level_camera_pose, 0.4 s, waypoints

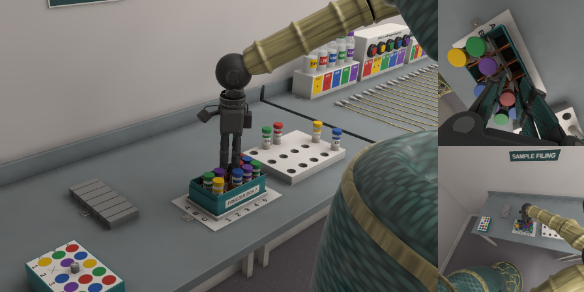R 42 564 1066, 0 100 -1, 4 1 100, 27. Base. Camera 669, 1 44 90, 100 -3 0
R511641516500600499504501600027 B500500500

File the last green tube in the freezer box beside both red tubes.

R511640517500600500504500600042
